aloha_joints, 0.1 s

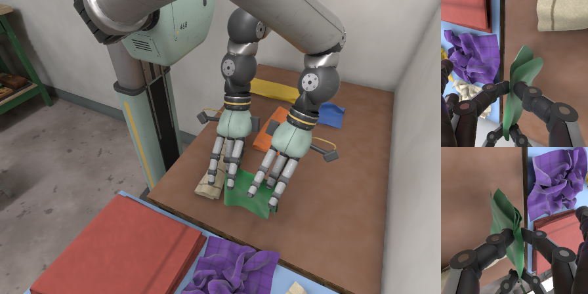R joints 120 20 -138 102 -76 21 -111, 495 -286 953, -14 -40 -90, 0 -91 41, 1, tips 0 -8 144, 23 78 145, 0 10 146, -23 88 141. L joints 95 -16 -96 88 -63 -9 105, 399 -286 951, 15 -38 -91, 0 92 -39, 0, tips 0 8 145, 23 -77 145, 0 -10 146, -23 -78 145. Torso joints 732. Base. Camera 565 -669 1429, -33 63 -70, 89 45 -2
[1.655, -0.278, -1.679, 1.538, -1.094, -0.165, 1.837, 0.00, 0.000, 0.008, 0.145, 0.023, -0.077, 0.145, 0.000, -0.010, 0.146, -0.023, -0.078, 0.145, 2.089, 0.357, -2.403, 1.780, -1.333, 0.361, -1.936, 0.01, 0.000, -0.008, 0.144, 0.023, 0.078, 0.145, 0.000, 0.010, 0.146, -0.023, 0.088, 0.141, 0.732, 0.000, 0.000, 0.000]

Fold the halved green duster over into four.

[1.614, -0.289, -1.695, 1.508, -1.008, -0.205, 1.798, 0.00, 0.000, -0.006, 0.138, 0.023, -0.077, 0.145, 0.000, 0.012, 0.135, -0.023, -0.079, 0.145, 2.077, 0.339, -2.458, 1.770, -1.342, 0.331, -1.942, 0.00, 0.000, 0.006, 0.137, 0.023, 0.077, 0.145, 0.000, -0.013, 0.135, -0.023, 0.088, 0.140, 0.733, 0.000, 0.000, 0.000]
